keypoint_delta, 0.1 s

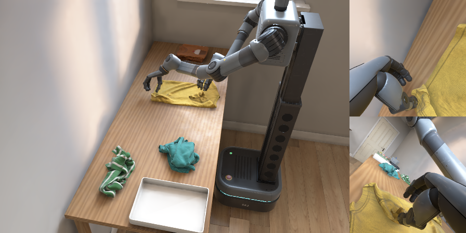R 194 1146 1557, -30 82 -50, -43 -58 -69, 36, tips 17 21 124, 26 73 125, 6 73 124, -15 73 121. L -125 1153 1553, -14 91 -38, 94 -1 -35, 36, tips 17 -21 123, 26 -73 124, 6 -73 125, -15 -73 121. Base. Camera 1208, 1 66 75, 100 -1 0

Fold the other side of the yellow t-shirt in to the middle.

R504475515509508521495511516t500499500i500501500m500501500r500501500 L502474494506505510498505514t500501500i500499500m500499500r500499500
